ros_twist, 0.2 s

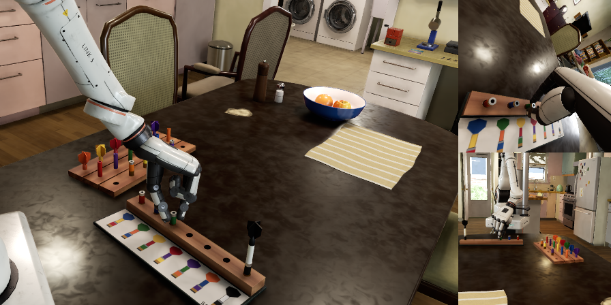R 489 125 64, -3 -25 -97, 98 -17 1, 3, tips 21 48 177, 23 79 179, 9 64 89, -15 60 80, -31 60 72. Camera 102 -638 659, 50 74 -45, 85 -51 11

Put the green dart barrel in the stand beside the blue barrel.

twist: {linear: {x: 0.002, y: 0.004, z: 0.003}, angular: {x: 0.00, y: 0.00, z: 0.00}}
gripper: {position: 0.005}
thumb: {thumb_x: 0.000, thumb_y: -0.006, thumb_z: 0.001}
index: {index_x: -0.001, index_y: 0.009, index_z: 0.002}
middle: {middle_x: 0.000, middle_y: 0.000, middle_z: 0.000}
ring: {ring_x: 0.000, ring_y: 0.000, ring_z: 0.000}
little: {little_x: 0.000, little_y: 0.000, little_z: 0.000}
